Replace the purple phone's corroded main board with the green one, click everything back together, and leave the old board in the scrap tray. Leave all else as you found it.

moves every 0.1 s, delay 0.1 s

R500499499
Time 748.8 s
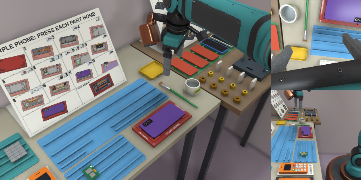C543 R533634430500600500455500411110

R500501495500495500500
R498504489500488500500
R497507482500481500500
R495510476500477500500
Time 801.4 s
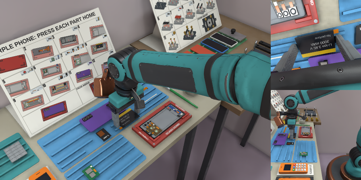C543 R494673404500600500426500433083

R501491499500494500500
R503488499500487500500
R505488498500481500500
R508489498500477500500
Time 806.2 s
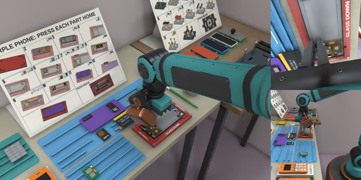C543 R515670399500600500568500426007

R504500496
R505500495499500499500
hold
hold
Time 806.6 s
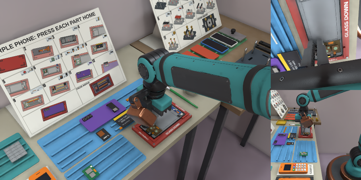C543 R516670399500600500568500426007

R502500498
R501500499
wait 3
R500498499
R500496500
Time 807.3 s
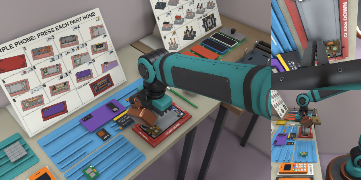C543 R516670399501600499567499426007

R499493500
R498491499
R495490497
R486490491
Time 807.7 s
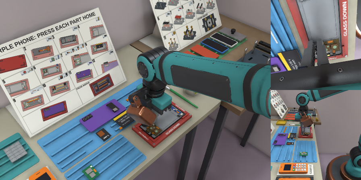C543 R516669399501600499567499426007

R475492485
R462497478
R454504474501500501500
R457511476
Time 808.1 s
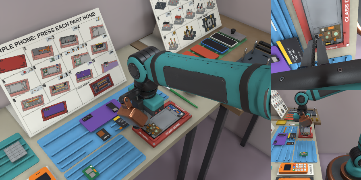C543 R506667393501600499567499426007

R467516480
R480516488
R489515493
R496511497
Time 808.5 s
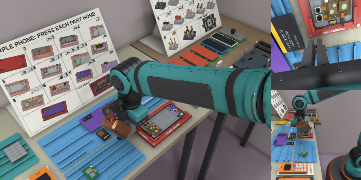C543 R497672389501600500567500426007

R499507498
R500504499
hold
hold
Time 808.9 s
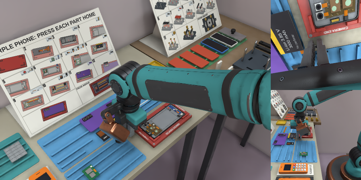C543 R497674389500600500567500426007

hold
hold
R500500499500500500508
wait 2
R501499499
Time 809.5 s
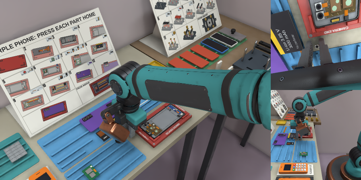C543 R496675389500600500568500426015

hold
R501495499
R501491500
R504484501
R509478504
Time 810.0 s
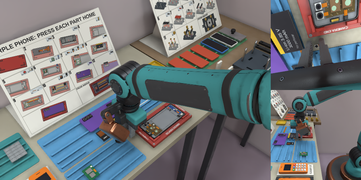C543 R497673389500600500568500426015

R522478511
R535481518500500500497
R540488521
R538494520501500500500
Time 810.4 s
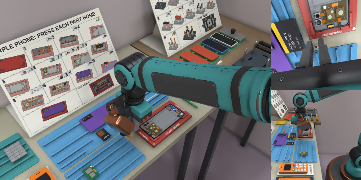C543 R503667392500600500568500426012

R529499515
R521502510
R512502506
hold
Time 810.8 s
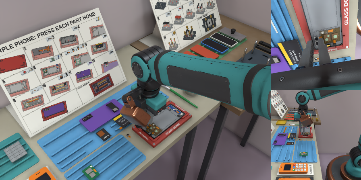C543 R512667397500600500568500426012

hold
hold
R501499499
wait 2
R501502499
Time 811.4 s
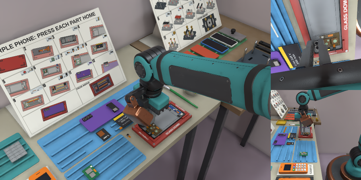C543 R513667397500600500568500426012

R500505499
R500507499
R500507500
R501506499
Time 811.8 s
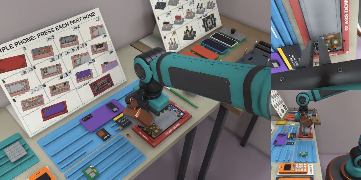C543 R513669397500600501568500426012

R501504499
R501502499
hold
R501500499500500500497
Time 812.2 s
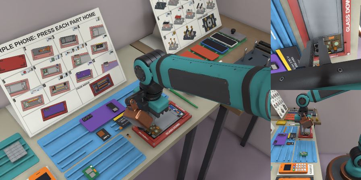C543 R513670397500600501568500426012

hold
hold
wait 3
R502500498499500500497
R503500497499500499500
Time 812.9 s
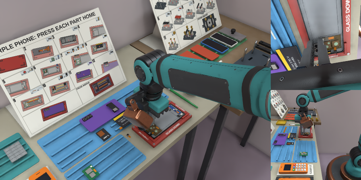C543 R513670397500600501568500426010

R504501496
R505501495499500498500
hold
R503501497499500499500
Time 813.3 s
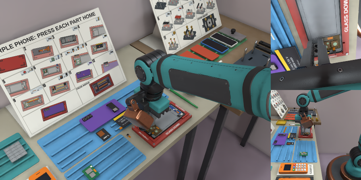C543 R514670397500600500568500426009

R502501498
R501501499500500500500
hold
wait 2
R500500499
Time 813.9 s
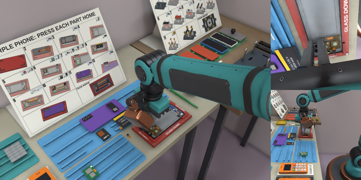C543 R514670397500600500567500426009

R500499499
R500496500
R500494500
R499491499
R498490495
R493490487
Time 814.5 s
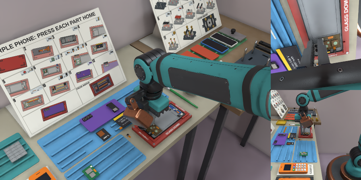C543 R513669397501600500567500426009

R485492479
R477498469
R472505462
R476512465
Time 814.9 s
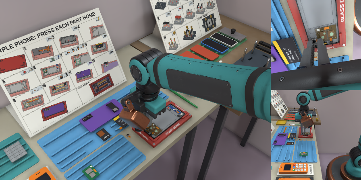C543 R508667391501600500567499426009

R482516473500500501500
R489516484
R495514491
R498510496
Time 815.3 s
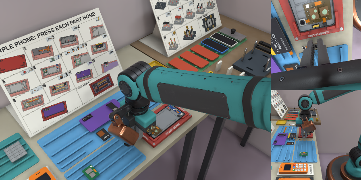C543 R503672383501600500567500426009

R500506498
R500503499
hold
hold
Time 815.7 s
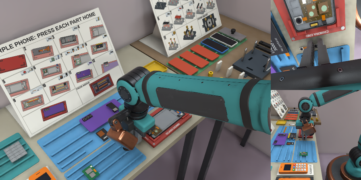C543 R502674382500600500567500426009

hold
hold
R501500500500500500506
hold
R501499500
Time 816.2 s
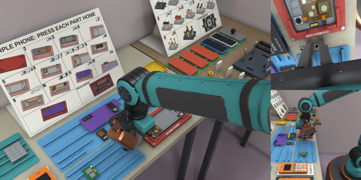C543 R502675382500600500567500426015

R501495499
R500491499
R500487499500505500500
R501486500500511500500
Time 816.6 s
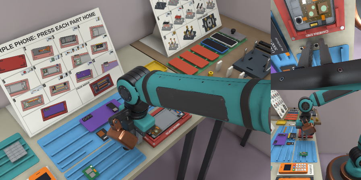C543 R502673382500600500567500426015

R501487501500516500500
R502489502500520500503
R503491503500522500500
R503492504501523500500
